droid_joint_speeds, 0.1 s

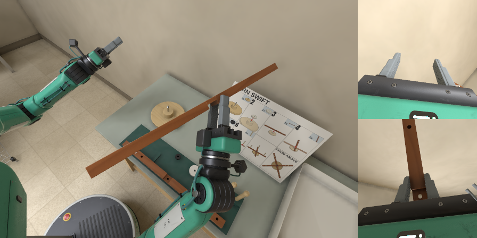R joints 41 -8 -6 101 -116 50 78, 696 1 473, 53 78 34, -16 49 -86, 30. L joints -5 47 20 128 -11 -24 -87, 563 482 411, 92 9 39, -14 -84 53, 70. Torso joints 605. Base. Camera 477 -186 779, 29 50 -82, 89 -45 4

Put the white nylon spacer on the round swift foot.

[0.01, 0.00, 0.00, 0.00, -0.01, 0.00, 0.01, 1.00, 0.57, -0.16, -0.91, -0.31, -1.36, 0.67, 1.32, 0.36, -0.003, 0.000, 0.000, 0.00]
